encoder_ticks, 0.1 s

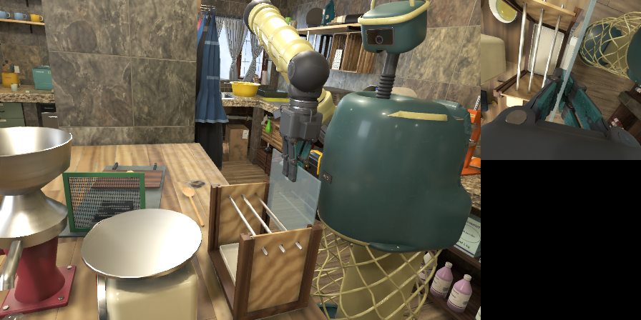R joints 138 5 76 110 -45 -69 -5, 445 230 304, 0 0 -100, -100 -10 0, 5. Torso joints 651. Base. Camera 744 831 557, -25 -91 -34, -97 24 8
3621,2100,2911,3303,1534,1261,1993,5,651,0,0,2048

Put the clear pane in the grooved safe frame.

3601,2087,2887,3329,1500,1303,2016,0,651,0,0,2048
